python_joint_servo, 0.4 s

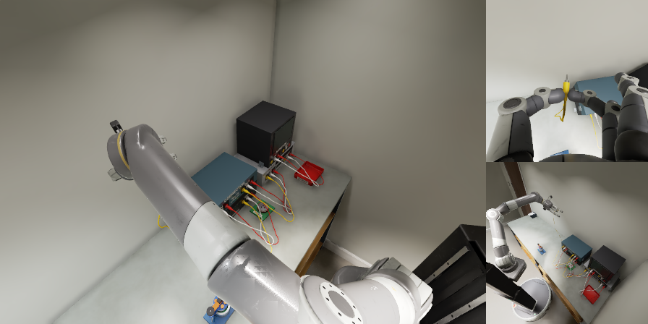R joints -43 50 -91 80 25 59 79, 751 -207 545, 47 -57 -68, -70 -71 10, 4, tips 0 -16 159, 30 94 176, 0 11 161, -30 95 176. Torso joints 822. Base. Camera 379 271 1017, 10 -74 -67, -99 -13 -1
arm.servo_j([-0.753, 0.871, -1.588, 1.395, 0.432, 1.032, 1.385])
arm.gripper.move(0.004)
arm.move_thumb(0.000, -0.016, 0.159)
arm.move_index(0.030, 0.094, 0.176)
arm.move_middle(0.000, 0.011, 0.161)
arm.move_ring(-0.030, 0.095, 0.176)
torso.move(0.822)
base.move(0.000, 0.000, 0.000)

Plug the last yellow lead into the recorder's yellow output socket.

arm.servo_j([-0.695, 0.698, -1.583, 1.232, 0.317, 1.197, 1.210])
arm.gripper.move(0.000)
arm.move_thumb(0.000, 0.003, 0.146)
arm.move_index(0.030, 0.093, 0.177)
arm.move_middle(0.000, -0.017, 0.141)
arm.move_ring(-0.030, 0.093, 0.177)
